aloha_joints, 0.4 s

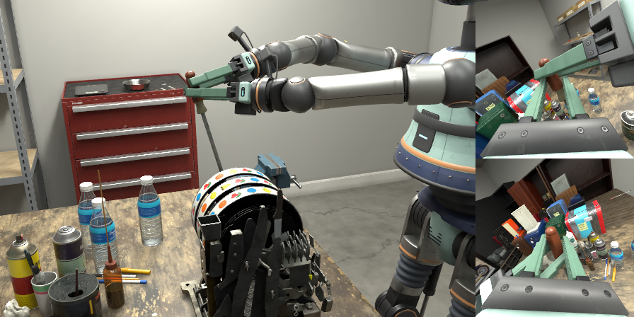R joints 105 4 -99 52 -140 34 103, 754 31 1320, 94 29 -17, 15 -81 -57, 31. L joints 109 19 -120 55 -139 -13 56, 744 34 1302, 74 -67 -7, -65 -68 -34, 32. Torso joints 434. Camera 941 1044 1540, -25 -90 -35, -96 28 -2
[1.909, 0.334, -2.087, 0.967, -2.419, -0.222, 0.970, 0.40, 1.838, 0.067, -1.721, 0.916, -2.444, 0.585, 1.805, 0.39, 0.434]

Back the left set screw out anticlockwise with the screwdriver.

[1.897, 0.336, -2.004, 1.035, -2.432, 0.011, 0.888, 0.00, 1.816, 0.105, -1.713, 0.875, -2.281, 0.406, 1.668, 0.00, 0.433]
